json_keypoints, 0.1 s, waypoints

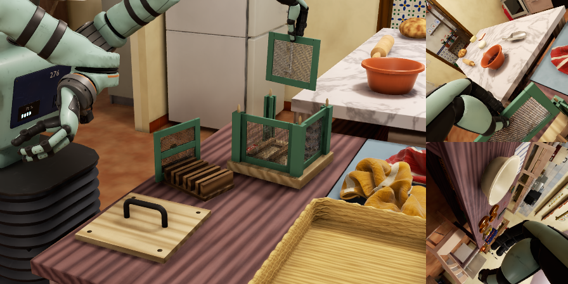R 474 -375 240, -49 -80 -34, 87 -48 -12, 33, tips 12 16 104, 18 62 105, 3 62 105. L 660 308 309, -1 -2 -100, -22 -98 2, 1, tips 13 -32 104, 17 -46 105, 3 -47 105. Base. Camera 1099 -942 564, -43 82 -37, 89 47 0
{"right": {"points": [533.6, -279.3, 280.5, 451.4, -362.8, 243.4, 497.2, -388.2, 236.8], "thumb": [12.4, 16.5, 104.5], "index": [17.5, 61.9, 105.2], "middle": [3.4, 61.8, 105.5]}, "left": {"points": [660.9, 310.7, 428.6, 657.6, 298.0, 308.9, 662.3, 318.9, 308.4], "thumb": [12.8, -32.4, 104.4], "index": [17.3, -46.1, 105.4], "middle": [3.5, -46.7, 104.8]}, "base": [0.0, 0.0, 0.000]}

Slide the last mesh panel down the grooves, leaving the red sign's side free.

{"right": {"points": [533.4, -279.8, 280.4, 451.2, -363.2, 243.3, 496.9, -388.7, 236.8], "thumb": [12.8, 16.8, 104.5], "index": [18.2, 61.4, 105.2]}, "left": {"points": [669.8, 324.1, 424.3, 668.3, 312.7, 304.4, 671.5, 332.4, 304.2], "thumb": [12.8, -42.4, 100.4], "index": [16.9, -38.4, 102.5], "middle": [3.6, -43.2, 103.2]}}
